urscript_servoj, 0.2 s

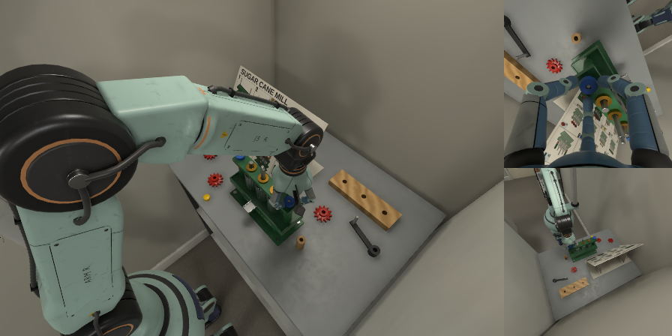R joints 4 15 110 1 50 -120, 440 -30 1055, 0 0 -100, -43 90 0, 36, tips 0 -26 147, 22 13 147, -23 13 147. Torso joints 311. Base. Camera 193 -245 1659, 32 48 -82, 77 -63 -7
servoj([0.0703, 0.2577, 1.9195, 0.0111, 0.8752, -2.0885])
rq_move(191)
set_thumb([0.000, -0.026, 0.147])
set_index([0.022, 0.013, 0.147])
set_middle([-0.023, 0.013, 0.147])
set_torso([0.311])
set_base([0.000, 0.000, 0.0000])

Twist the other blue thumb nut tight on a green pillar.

servoj([0.0684, 0.2622, 1.9301, 0.0064, 0.8534, -2.5809])
rq_move(203)
set_thumb([0.000, -0.021, 0.147])
set_index([0.018, 0.011, 0.147])
set_middle([-0.019, 0.010, 0.147])
